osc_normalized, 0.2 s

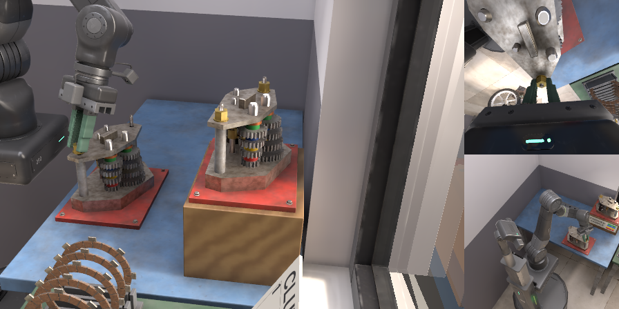R 360 -257 150, -18 -28 -94, 85 -53 -1, 18. Base. Camera 748 -1104 566, -10 90 -44, 99 12 3

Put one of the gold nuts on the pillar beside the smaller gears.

[0.000, 0.000, 0.002, 0.002, 0.003, -0.127, 0.39, 0.000, 0.000, 0.000]
